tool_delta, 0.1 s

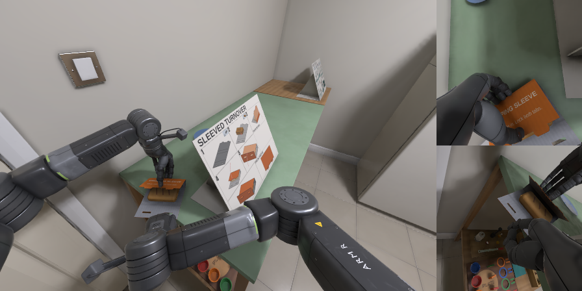R -170 511 212, -2 100 7, -31 -7 95, 0, tips 33 78 94, 29 108 122, 5 40 64, -10 38 59, -22 38 55. L -190 434 385, -3 88 -48, -4 -48 -88, 61, tips 15 -10 125, 21 -86 125, 4 -86 125, -12 -83 122, -27 -84 110. Base. Camera 1288, 0 59 80, 100 0 0

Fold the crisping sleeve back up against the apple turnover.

R499501499501500501500t500500500i499505498m500500500r500500500l500500500 L499507505503500500490t501493499i500504500m500503499r500500500l500500500 B500500500
